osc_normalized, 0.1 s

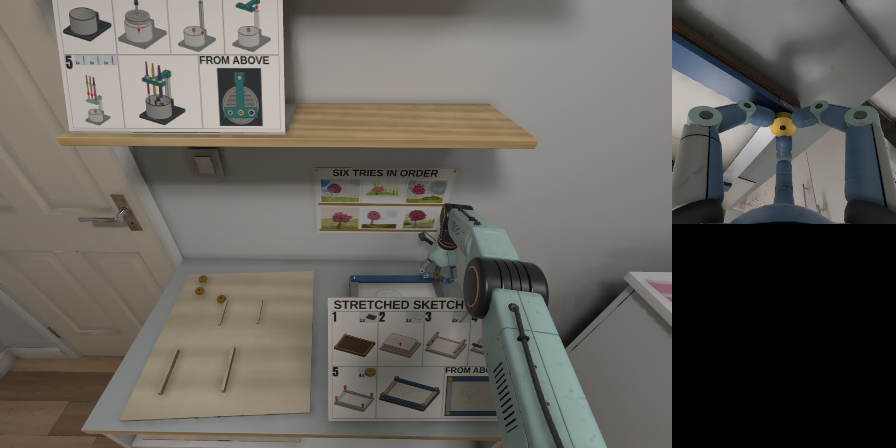R 685 -119 40, 0 0 -100, 10 -100 0, 21, tips 0 -19 131, 16 8 131, -16 9 131. Base. Camera 56 211 771, 78 1 -63, 1 -100 0

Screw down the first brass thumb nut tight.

[0.000, 0.003, 0.000, 0.005, 0.000, -0.006, 0.71, 0.000, -0.013, 0.007, 0.019, 0.012, 0.006, -0.019, 0.019, 0.006, 0.000, 0.000, 0.000]
